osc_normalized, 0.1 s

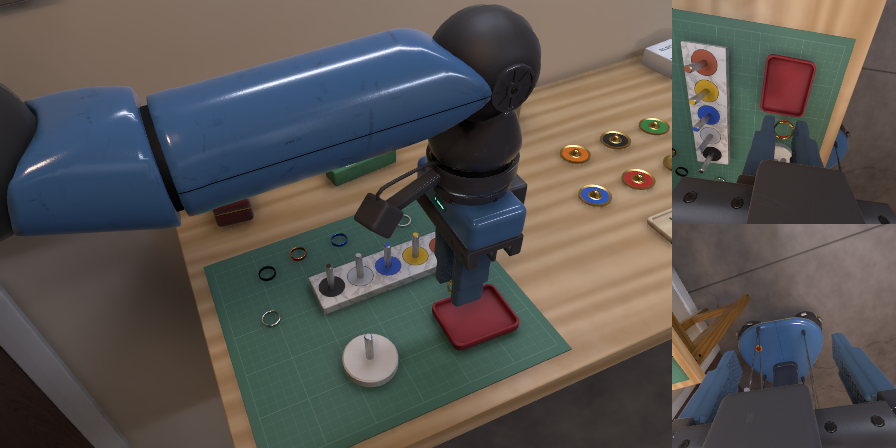R 495 -95 184, 0 0 -100, 0 -100 0, 94. L 572 270 79, -1 0 -100, 8 -100 0, 20. Base. Camera 409 -35 489, 12 71 -69, 96 -26 -9

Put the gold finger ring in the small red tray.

[0.000, 0.000, 0.000, 0.000, 0.000, 0.000, -1.00, 0.042, 0.006, -0.060, 0.000, 0.000, 0.000, 0.70, 0.000, 0.000, 0.000]
